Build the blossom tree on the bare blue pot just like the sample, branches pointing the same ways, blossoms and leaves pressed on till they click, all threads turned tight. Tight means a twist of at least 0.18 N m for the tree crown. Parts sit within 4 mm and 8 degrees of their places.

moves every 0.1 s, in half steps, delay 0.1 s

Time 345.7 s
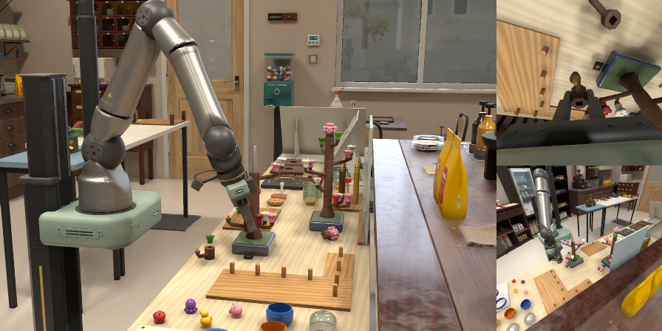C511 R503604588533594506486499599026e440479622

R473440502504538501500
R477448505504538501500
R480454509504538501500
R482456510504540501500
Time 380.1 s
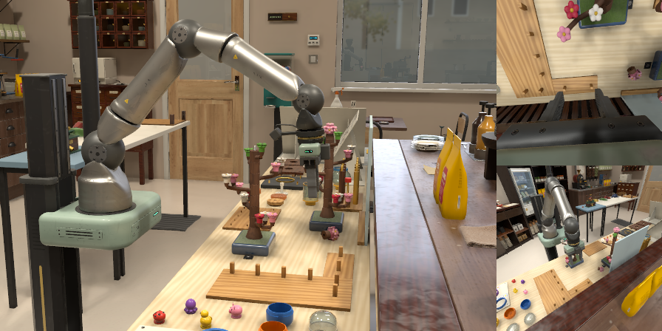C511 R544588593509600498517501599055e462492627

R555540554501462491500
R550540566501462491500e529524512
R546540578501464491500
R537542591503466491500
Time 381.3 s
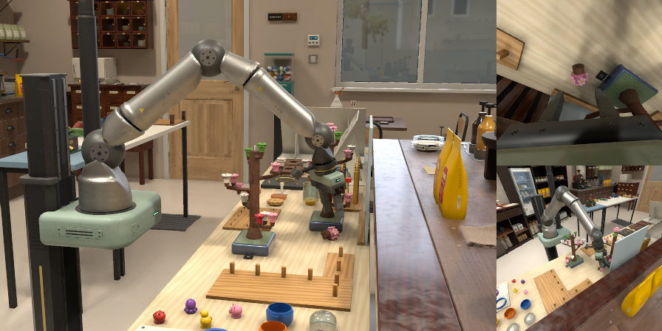C511 R562613638522597511458500591055e475504635

hold
R500514500
R500530500
R500546500499500503500
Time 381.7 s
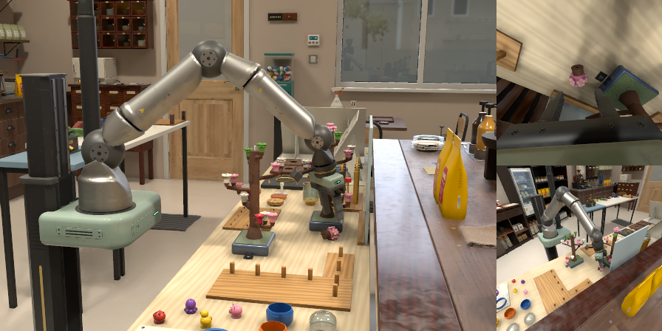C511 R562615638522597511458500591055e475505635

R500552500
R503550501
R500540500
R500528500
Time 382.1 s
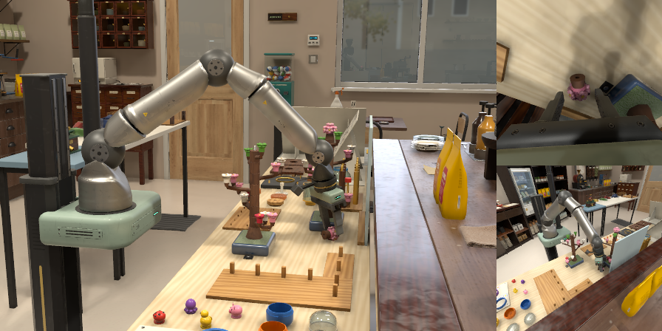C511 R562626638521597510458500591055e480510635

R500520500
R500510500
hold
hold
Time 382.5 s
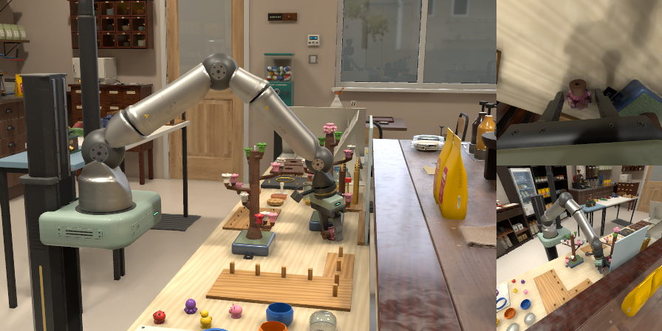C511 R562629638521597510458500591055e481513635

R500500500500500500460
R500500500500500500460
R500500500500500500460
R500500500500500500490
R500500500500500500490
R500500500500500500490
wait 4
R500486500
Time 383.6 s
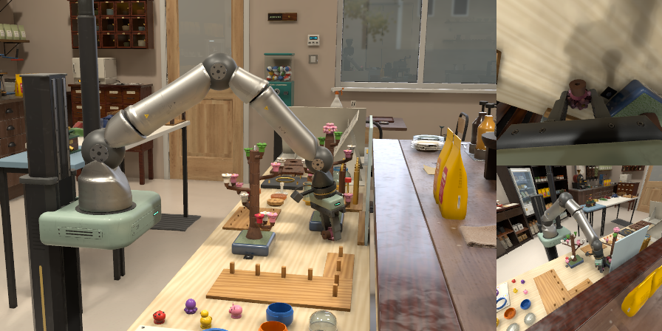C511 R562629638521597510458500591037e481513635

R497474499500496500500
R492478496500488500500
R487488492500480500500
R481492485500474500500
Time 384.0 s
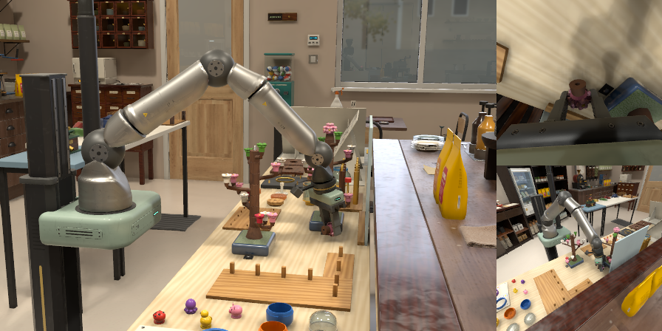C511 R562626638521597511455500590037e480510634

R476494485502470499500
R473498481502468499500
R472496479500466500500
R473494481500466500500
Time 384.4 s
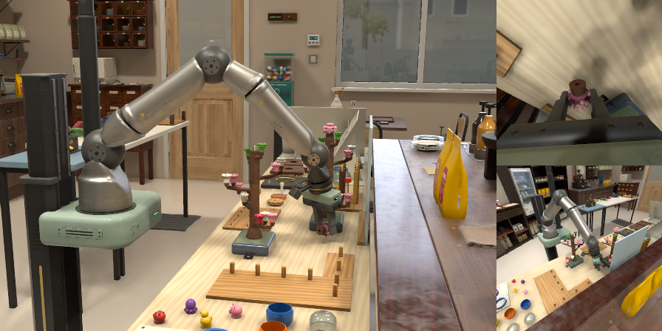C511 R556624634518597516436500577037e477508626

R476496485502468499500e489492472
R482502489502476499500
R489504493500486500500
R495504497500494500500
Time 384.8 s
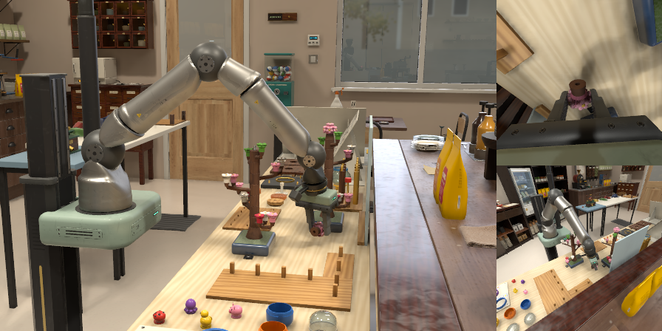C511 R551624631515597521420500560037e475506619

hold
R500500500
hold
R502502499
R502512499
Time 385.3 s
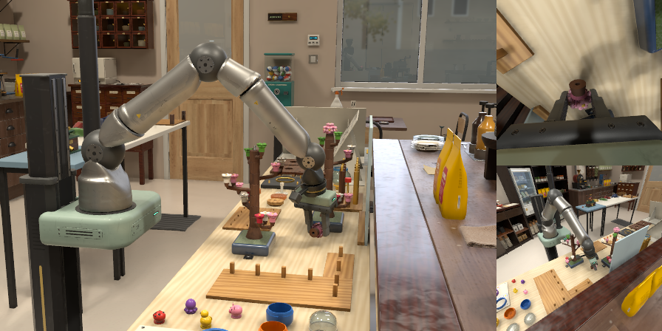C511 R550624631514597521418500557037e475506619

R500522500502500499500
R500524500
R500518500
R501510502
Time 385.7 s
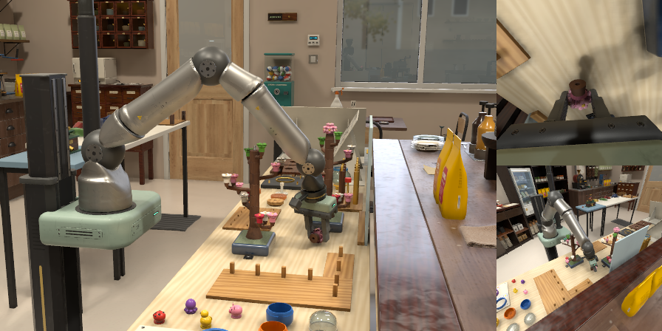C511 R551628630514597522418499558037e477509618

R500502500499500498512
hold
hold
hold
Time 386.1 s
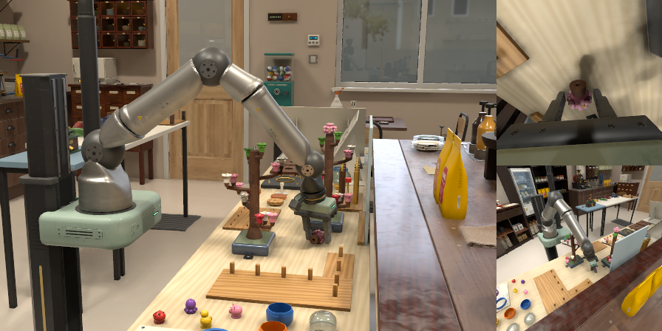C511 R551629631515596522418500558049e477509617

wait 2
R500482500
R500464500
R500456500497500503500
R500460500492500507506
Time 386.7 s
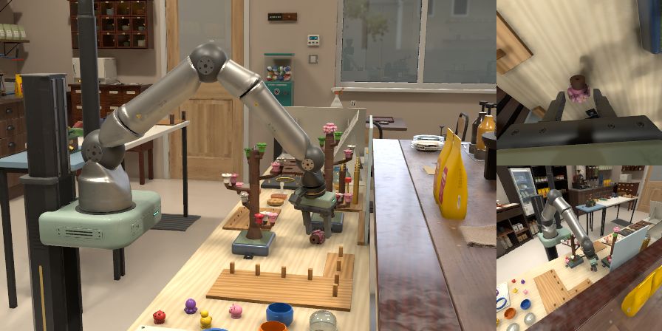C511 R551624630515597521418500558049e476507618

R500470500483498514500
R499480498474498519500
R499488498469498520500
R497488499467500521500
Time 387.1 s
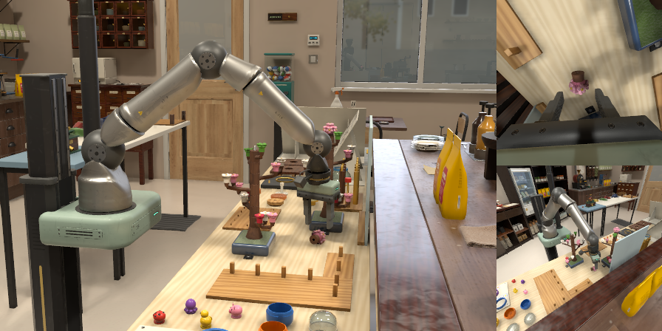C511 R550618630506599510418499557055e475505627

R497484497467502521500
R497486497469500520500
R499490496476500518500
R499498498485502513500
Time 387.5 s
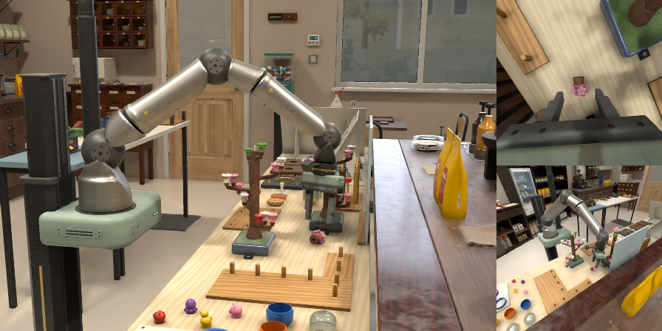C511 R550615630489598483418500557055e479510640

R499500498492500507500
hold
hold
hold
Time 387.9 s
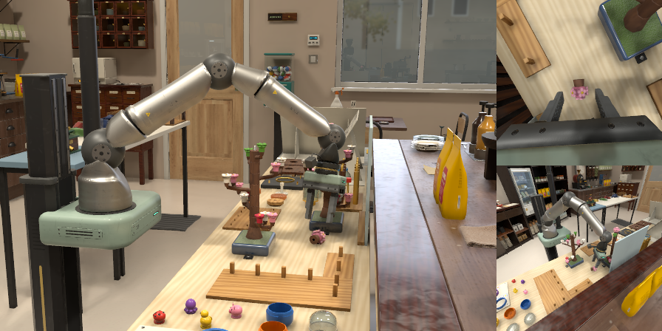C511 R550615629484596478418499557055e481513643

R500522500498500501500
R500542500496500501500
R501554502
R501554502
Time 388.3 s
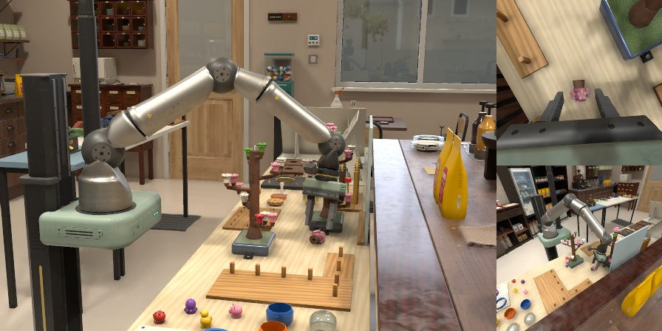C511 R550621629484596477418500557055e482516644

R500544500
R500528500
R500512500500500500500
hold
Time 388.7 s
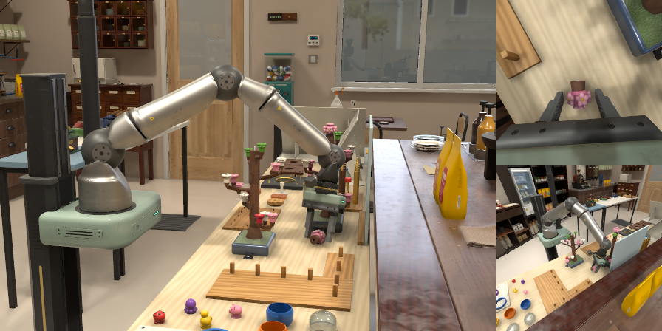C511 R550629630484596477418500557055e485521644

hold
R500500500500500500460
R500500500500500500460
R500500500500500500460
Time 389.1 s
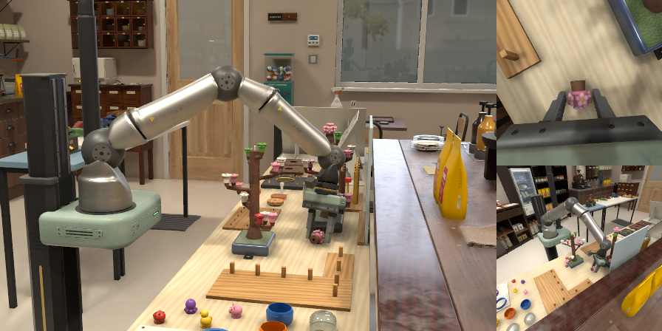C511 R550629630483596476418500557038e485521644

R500500500500500500490
R500500500500500500490
R500500500500500500490
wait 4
R500482500
R499462498504500499500
R500438494514500491500
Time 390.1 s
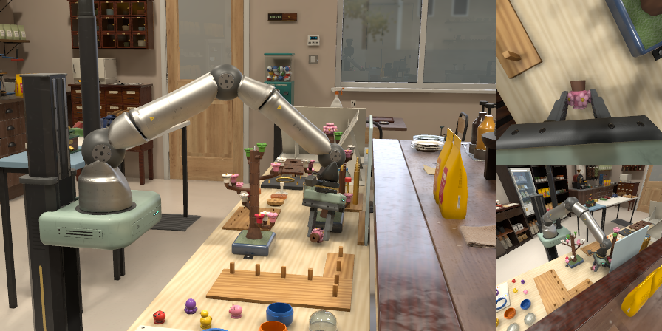C511 R550627630484596477418500557037e485520644

R498424488523500486500
R498418486528500483500
R496422487532498481500
R494424487532498481500
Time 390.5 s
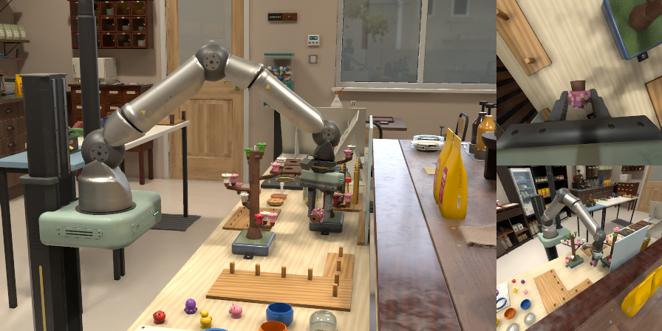C511 R549610627494600494418499557037e477507635

R494426487532500481500
R492426488532500481500e445454452
R488424487530498482500
R482422491530498482500
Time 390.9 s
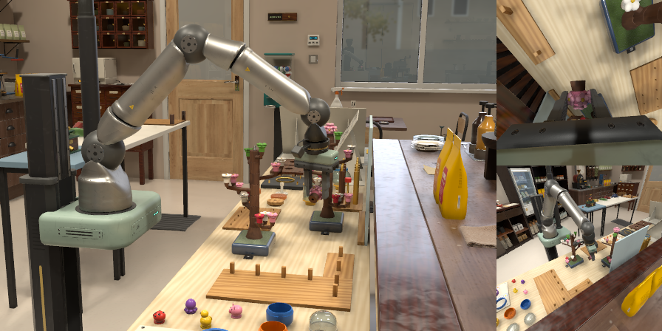C511 R548594624509598518417497555037e465495623

R476422491532498481500
R467422494532498481500
R456420495532498481500
R447422498531498480500
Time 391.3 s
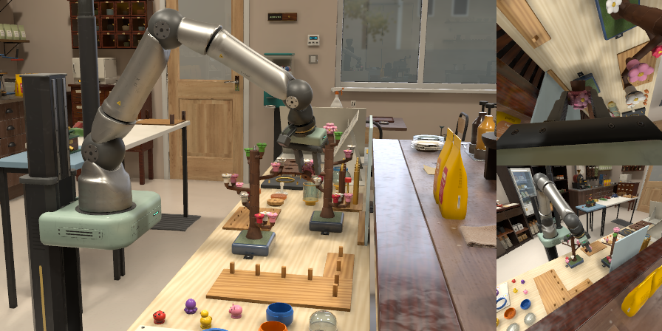C511 R541576623522589540416497553037e451486615

R439426499531498480500
R437434501529498480500
R437442501529498480500
R441448500532498481500
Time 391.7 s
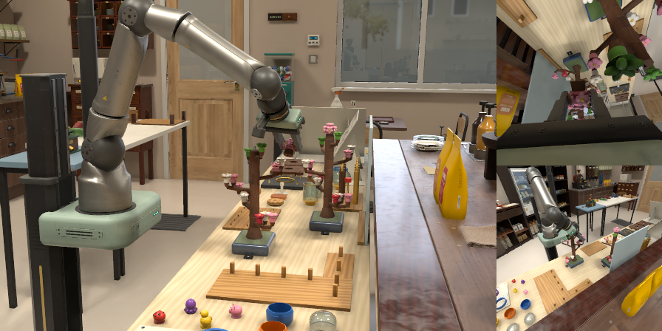C511 R528561622534573559415498552037e433478613

R446452501532498481500
R448456500531498480500
R447460498529498480500
R451466497530498482500
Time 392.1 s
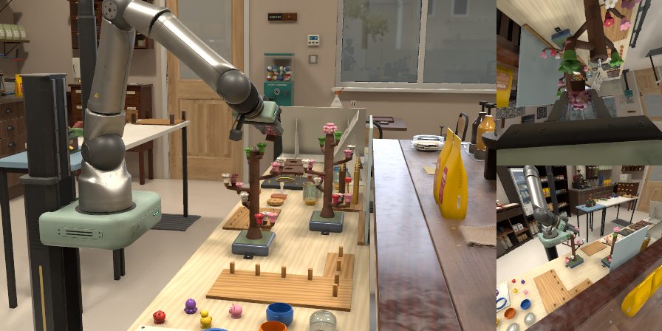C511 R516550622544551574414499551037e422475615

R455474498530498482500
R466488498523498486500
R479500498514500491500
R491504499
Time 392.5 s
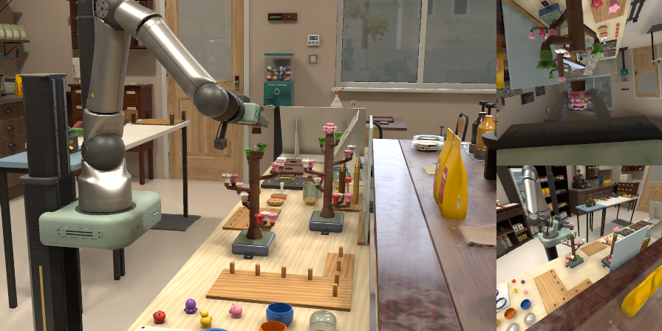C511 R507546622548531582413500550037e419474615

hold
hold
hold
hold
R500512500
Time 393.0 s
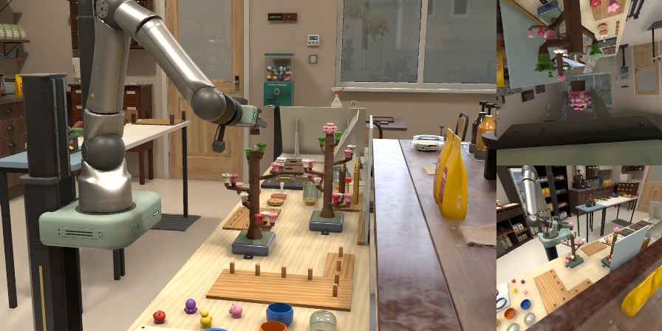C511 R507546622548530583414500550037e419474614

R501526502502498499500
R501530502
R500530500500500500500
R500526500
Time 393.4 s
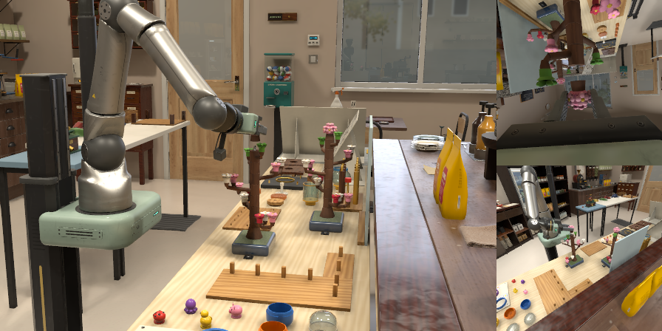C511 R507551622547529583413500550037e421475611

R500520500
R500516500
R500512500
R500506500
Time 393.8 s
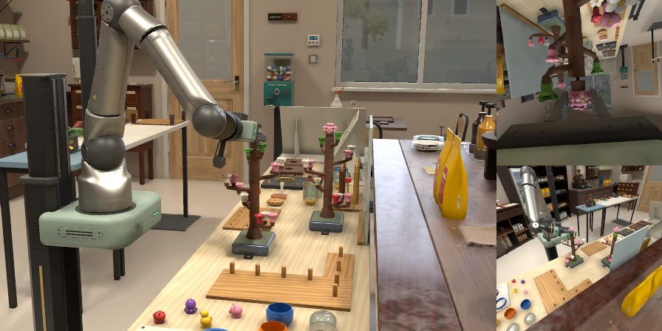C511 R506556622547529583413500550037e423476609

hold
hold
R502502499500500500512
hold
hold
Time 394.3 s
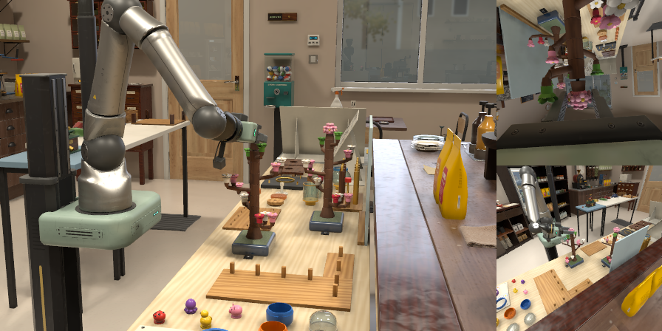C511 R507556622548529583413500550049e424476608

hold
R501500502496500501500
R498500501491500505500
R498502501482498510500
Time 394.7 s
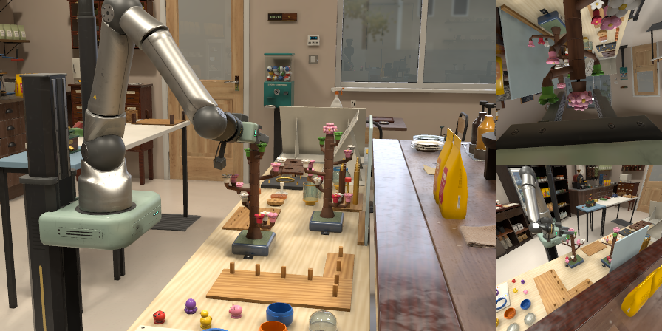C511 R507556622548529583413500550049e424476608

R499502498473496515500
R499502498468494519500
R497502499466492519500
R499502498466490517500
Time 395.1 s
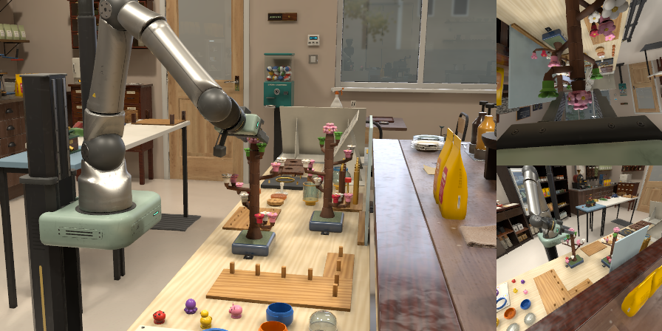C511 R506557622541549577412500547049e420474615

R499502498466488517500
R499504498467488515500
R497504499466486513500
R497502499466486513500
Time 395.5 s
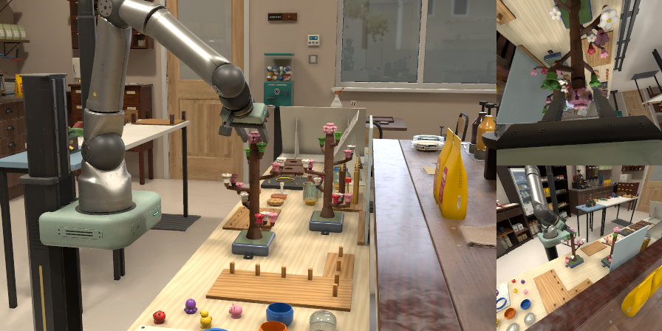C511 R506557621527572564408500539049e419473620

R497500499466484513500
R499502498466484513500
R499502498468482510500
R499502496467480508500
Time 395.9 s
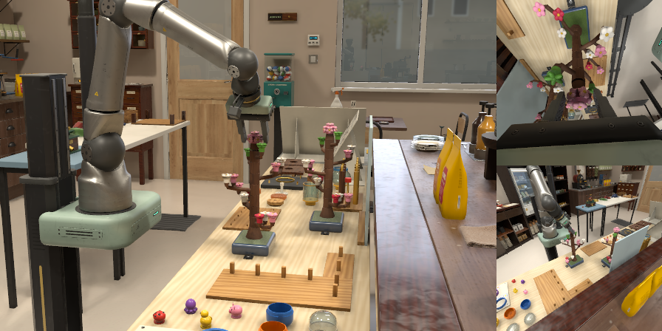C511 R506558621513588545404500528049e419473623

R499500496468480506500
R497500499468478506500
R499500498468478504500
R499502498470476503500
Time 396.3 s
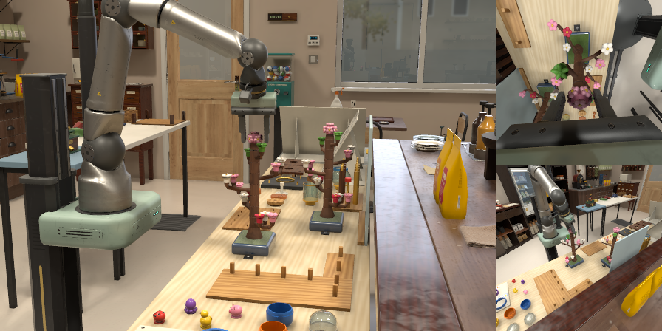C511 R505558620503597524401500513049e420473625

R499500498473474500500
R499500498477476499500
R499500498485480499500
R500500500492486501500
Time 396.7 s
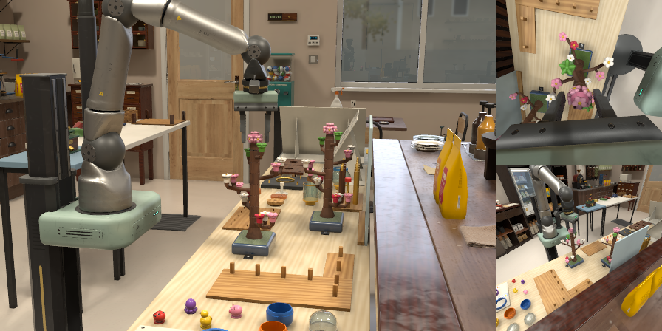C511 R505558620500600505400500496049e419472627

hold
hold
hold
R500500500500500500496
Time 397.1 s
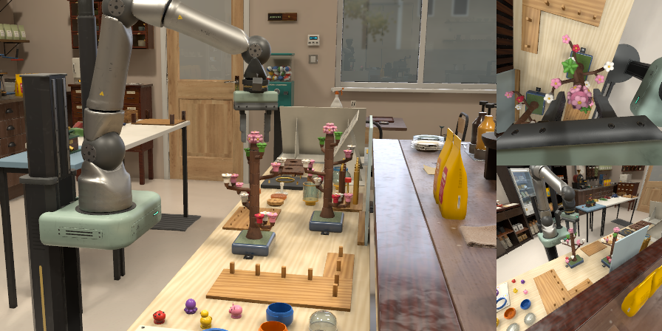C511 R505558620500600499401499488049e419472627

hold
R500500500500500500496
hold
R500500500500502500496
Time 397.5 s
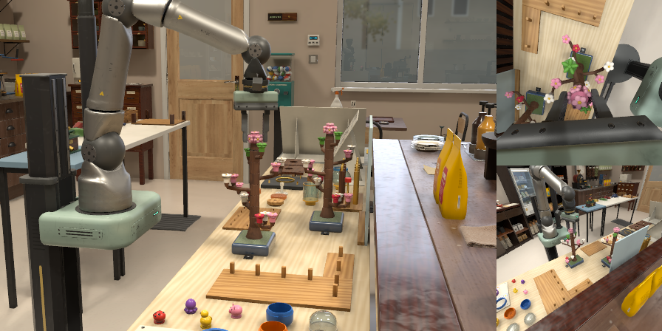C511 R505558620500600499401499488041e419472627

hold
R502500499500500500496
hold
R500500500500506500496
R500500500500542500505
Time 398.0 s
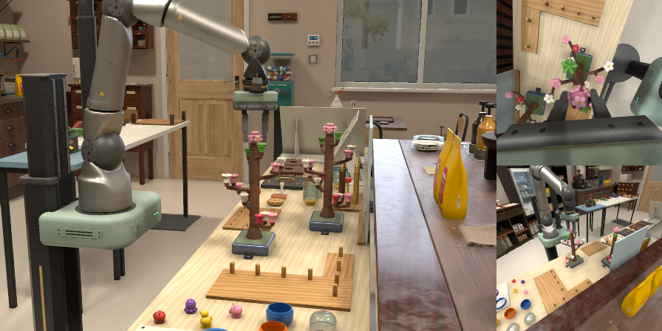C511 R505558620499600499401499489038e420472627

R500500500500582500500
R500500500500600500500
R500500500500602500500
R500500500500602500500
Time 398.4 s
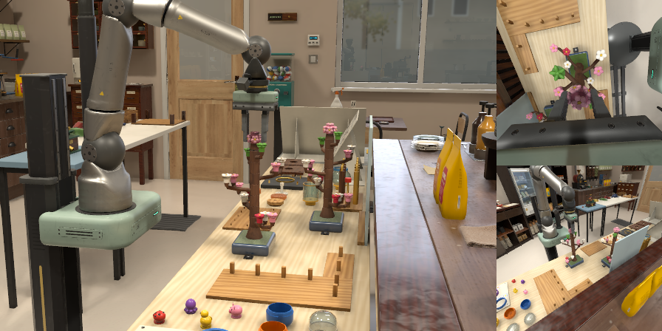C511 R505558620499600499408499539038e420472628

R500500500500602500500
R500500500500602500500
R500500500500602500500
R500500500500602500500
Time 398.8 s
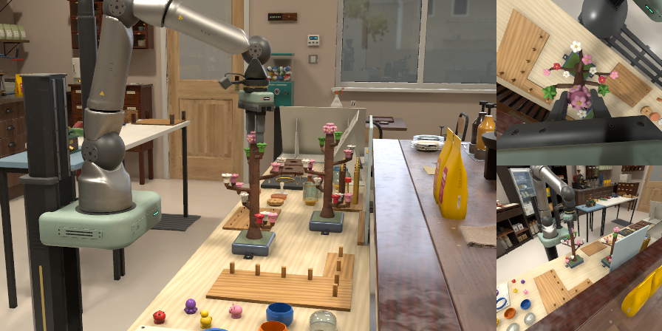C511 R505558620499600500462499592038e420472628

R500500500500602500500
R500500500500602500500
R500500500500602500500
R501500502500602500500
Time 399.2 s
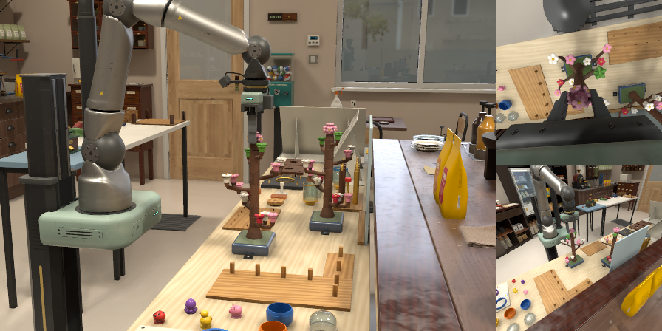C511 R505558620499600501537499593038e420472628

R501500502500602500500
R501500502500602500500
R501500502500602500500
R501500502500602500500
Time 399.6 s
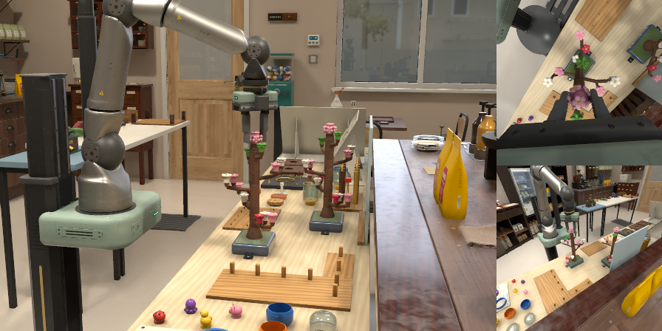C511 R505558619500600501592499540038e419472629

R501500502500602500500
R501500502500602500500
R501500502500602500500
R501500502500602500500
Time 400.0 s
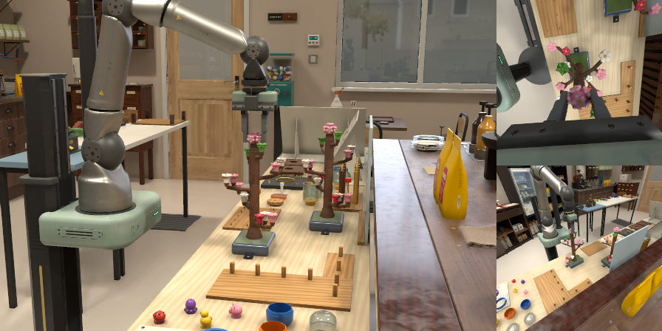C511 R505558619501600500593499464038e419472629

R501500502500602500500
R503500501500602500500
R503498501500594500500
R503498501500558500500
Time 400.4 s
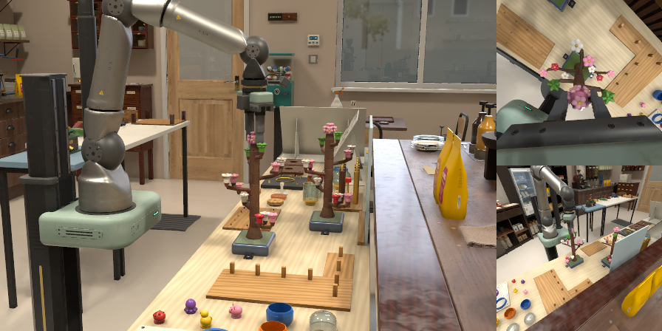C511 R505558620501600500541499409038e419472630

R503498501500520500500
hold
hold
hold
R503498501500500500510
